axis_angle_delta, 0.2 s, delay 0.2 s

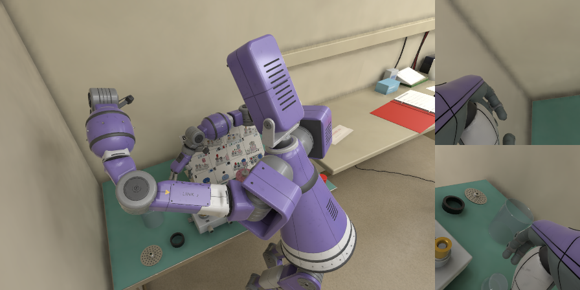R 481 67 111, -1 0 -100, 30 96 0, 56, tips 15 12 125, 24 82 125, 6 82 125, -10 40 66. L 599 263 423, 0 0 -100, -100 0 0, 12, tips 17 -28 106, 17 -66 108, 6 -43 74, -10 -41 66. Base. Camera -140 592 910, 48 -63 -61, -82 -57 -7

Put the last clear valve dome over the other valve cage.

right position: 2.5 1.7 -3.4; rotation: -0.01 -0.04 -1.00 12.1; gripper: 5.6; thumb: 0.0 0.0 0.0; index: 0.0 0.0 0.0; middle: 0.0 0.0 0.0; ring: 0.0 0.0 -0.1
left position: 0.0 0.0 0.0; thumb: 0.0 0.1 0.0; index: 0.0 0.1 0.0; middle: 0.0 0.0 0.0; ring: 0.0 0.0 -0.1
base: 0.0 0.0 0.0
